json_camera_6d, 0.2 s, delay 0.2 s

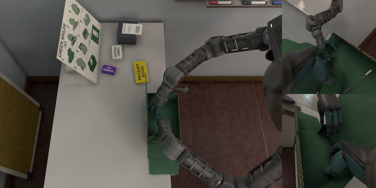R 96 73 1468, 0 45 89, -71 63 -32, 39, tips 16 21 124, 21 75 125, 4 75 125, -13 74 121. L 83 166 1371, -38 19 91, -6 97 -22, 61, tips 15 -8 125, 21 -84 125, 4 -84 125, -13 -84 122. Base. Camera 2147, 0 -44 -90
{"right": {"position": [0.096, 0.073, 1.468], "rotation": [0.708, 0.632, -0.315, -0.706, 0.633, -0.318], "gripper": 0.039, "thumb": [0.016, 0.021, 0.124], "index": [0.021, 0.075, 0.125], "middle": [0.004, 0.075, 0.125], "ring": [-0.013, 0.074, 0.121]}, "left": {"position": [0.083, 0.166, 1.371], "rotation": [0.924, 0.138, 0.356, -0.059, 0.973, -0.225], "gripper": 0.061, "thumb": [0.015, -0.008, 0.125], "index": [0.021, -0.084, 0.125], "middle": [0.004, -0.084, 0.125], "ring": [-0.013, -0.084, 0.122]}, "base": [0.000, 0.000, 0.000]}

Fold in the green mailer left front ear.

{"right": {"position": [0.101, 0.077, 1.484], "rotation": [0.708, 0.633, -0.313, -0.706, 0.637, -0.310], "gripper": 0.051, "thumb": [0.013, 0.010, 0.125], "index": [0.021, 0.077, 0.125], "middle": [0.004, 0.075, 0.125], "ring": [-0.012, 0.075, 0.121]}, "left": {"position": [0.067, 0.141, 1.382], "rotation": [0.884, 0.267, 0.383, -0.229, 0.963, -0.143], "gripper": 0.059, "thumb": [0.015, -0.010, 0.124], "index": [0.021, -0.084, 0.125], "middle": [0.004, -0.084, 0.125], "ring": [-0.013, -0.084, 0.122]}, "base": [0.000, 0.000, 0.000]}
